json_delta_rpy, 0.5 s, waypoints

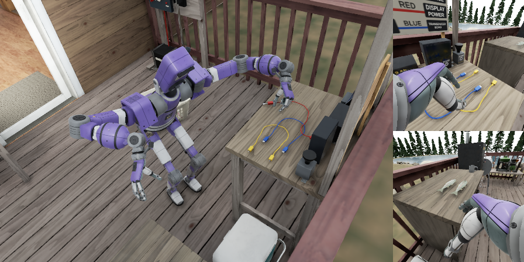R 481 -381 155, 54 20 -82, 34 -94 0, 96, tips 15 -12 123, 21 106 124, 4 106 125, -13 107 122. L 498 430 129, -10 -56 -82, -98 18 -1, 20, tips 15 -22 124, 15 -72 125, 7 -44 74, -10 -40 66. Base. Camera 1241 -599 1256, -58 38 -72, 62 78 -10

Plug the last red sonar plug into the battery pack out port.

{"right": {"position": {"x": 0.0, "y": -0.1, "z": 0.0}, "thumb": {"thumb_x": 0.0, "thumb_y": 0.1, "thumb_z": 0.0}, "index": {"index_x": 0.0, "index_y": -0.1, "index_z": 0.0}, "ring": {"ring_x": 0.0, "ring_y": -0.1, "ring_z": 0.0}}, "left": {"position": {"x": -49.0, "y": -3.6, "z": 8.2}, "rotation": {"roll": 0.1, "pitch": 0.6, "yaw": -31.2}, "thumb": {"thumb_x": -0.6, "thumb_y": -0.2, "thumb_z": 0.0}, "index": {"index_x": -0.5, "index_y": -0.1, "index_z": -0.2}, "middle": {"middle_x": 0.0, "middle_y": -0.1, "middle_z": 0.2}, "ring": {"ring_x": 0.0, "ring_y": -0.1, "ring_z": -0.2}}}
